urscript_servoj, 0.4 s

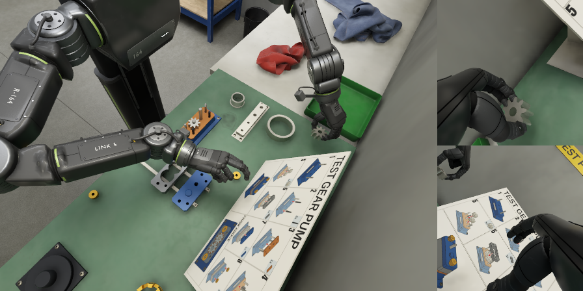R joints 83 66 -103 126 -13 -45 84, 559 -184 166, 69 4 -72, 65 41 64, 68, tips 12 -1 104, 20 80 106, 5 80 105, -8 34 56, -18 33 49. L joints 98 25 -112 69 81 -43 38, 686 115 121, 0 0 -100, -97 25 0, 27, tips 13 -17 104, 20 -57 105, 6 -57 105, -8 -35 48, -18 -34 43. Torso joints 728. Base. Camera 627 -370 690, -25 40 -88, 80 59 4
servoj([1.4429, 1.1449, -1.7947, 2.2000, -0.2207, -0.7872, 1.4595]) # right
rq_move(39) # right
set_thumb([0.012, -0.001, 0.104]) # right
set_index([0.020, 0.080, 0.106]) # right
set_middle([0.005, 0.080, 0.105]) # right
set_ring([-0.008, 0.034, 0.056]) # right
set_little([-0.018, 0.033, 0.049]) # right
servoj([1.7092, 0.4342, -1.9603, 1.2014, 1.4094, -0.7553, 0.6694]) # left
rq_move(170) # left
set_thumb([0.013, -0.017, 0.104]) # left
set_index([0.020, -0.057, 0.105]) # left
set_middle([0.006, -0.057, 0.105]) # left
set_ring([-0.008, -0.035, 0.048]) # left
set_little([-0.018, -0.034, 0.043]) # left
set_torso([0.728])
set_base([0.000, 0.000, 0.0000])

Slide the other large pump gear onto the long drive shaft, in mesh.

servoj([1.4448, 1.1454, -1.7947, 2.2011, -0.2179, -0.7876, 1.4577]) # right
set_index([0.020, 0.079, 0.106]) # right
set_middle([0.005, 0.079, 0.105]) # right
servoj([1.7478, 0.4348, -1.9660, 1.2063, 1.4516, -0.7768, 0.6482]) # left
rq_move(217) # left
set_thumb([0.014, -0.032, 0.101]) # left
set_index([0.019, -0.050, 0.103]) # left
set_middle([0.005, -0.050, 0.103]) # left
set_little([-0.018, -0.035, 0.043]) # left
